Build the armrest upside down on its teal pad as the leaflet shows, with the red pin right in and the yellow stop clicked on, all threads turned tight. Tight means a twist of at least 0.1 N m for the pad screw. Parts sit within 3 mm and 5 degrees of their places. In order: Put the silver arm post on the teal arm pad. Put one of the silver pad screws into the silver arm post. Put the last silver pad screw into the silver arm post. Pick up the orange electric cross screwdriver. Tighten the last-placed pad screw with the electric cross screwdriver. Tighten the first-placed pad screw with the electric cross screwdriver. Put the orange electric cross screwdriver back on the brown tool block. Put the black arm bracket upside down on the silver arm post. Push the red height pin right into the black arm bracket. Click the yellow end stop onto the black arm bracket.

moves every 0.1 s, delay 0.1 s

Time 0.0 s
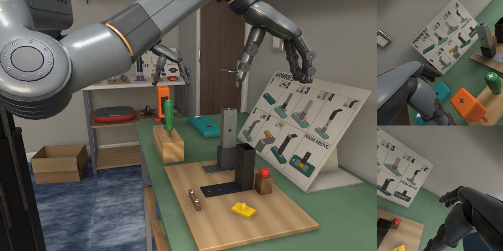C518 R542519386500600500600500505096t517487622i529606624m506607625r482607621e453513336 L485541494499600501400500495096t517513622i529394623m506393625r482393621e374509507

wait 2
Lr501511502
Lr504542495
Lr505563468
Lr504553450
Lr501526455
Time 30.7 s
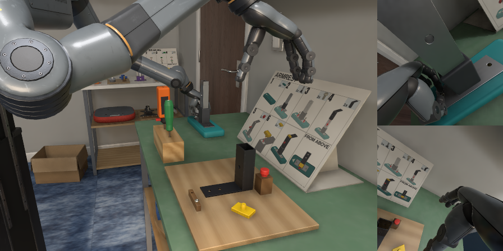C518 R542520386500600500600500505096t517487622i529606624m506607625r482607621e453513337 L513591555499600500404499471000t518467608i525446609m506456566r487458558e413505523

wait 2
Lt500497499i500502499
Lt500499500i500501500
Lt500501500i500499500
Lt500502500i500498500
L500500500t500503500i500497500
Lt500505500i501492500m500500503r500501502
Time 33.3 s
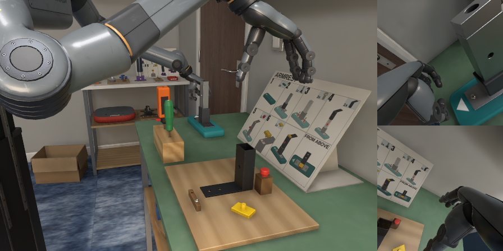C518 R542519386500600500600500505096t517487622i529606624m506607625r482607621e453513337 L512575572499600500404499471013t518474608i526434609m506456575r487460566e415494532

L499509543
L499506530
L499503518
hold
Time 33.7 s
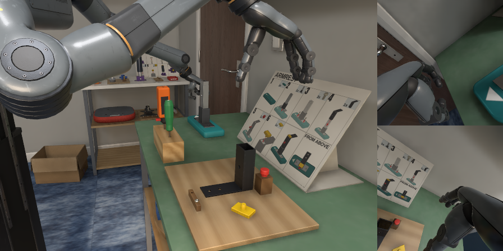C518 R542520386500600500600500505096t517487622i529606624m506607625r482607621e453513337 L511578588499600499404499471013t518474608i526434609m506456575r487460566e428493530

L500500502
hold
L500500500
L501499499
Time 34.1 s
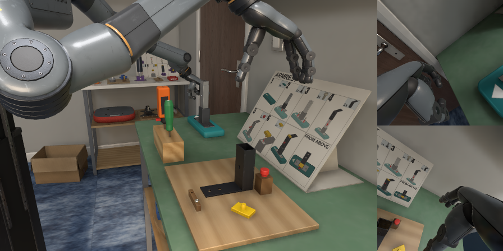C518 R542519386500600500600500505096t517487622i529606624m506607625r482607621e453513336 L511578590499600500404499471013t518474608i526434609m506456575r487460566e429493530

L506496496501501499500
L515491490501504498500
L526484481502508498500
L537476471503512498500
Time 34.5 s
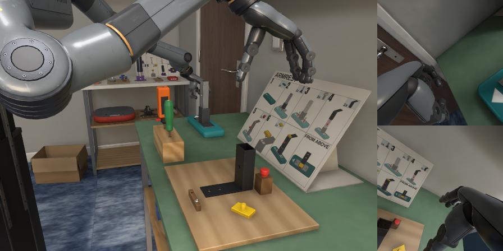C518 R542519386500600500600500505096t517487622i529606624m506607625r482607621e453513337 L515576587501600501403501475013t518474608i526434609m506456575r487460566e429493530

L544470461504515498500e507490503
L548465451505517497500e508488505
L549460440506519496500e508488504
L546457429507521496500e509488503
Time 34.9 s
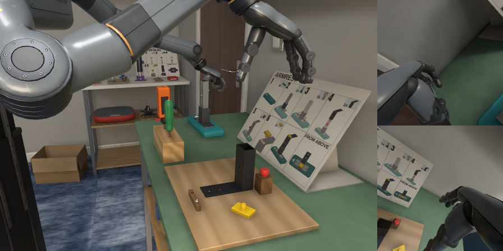C518 R542520386500600500600500505096t517487622i529606624m506607625r482607621e453513337 L535563569505600507400505498013t518474608i526434609m506456575r487460566e433488531

L541456419507523495500e510486503
L533456411507524495500e510484504
L522457406507525495500e509485504
L510459404507525496500e508485503
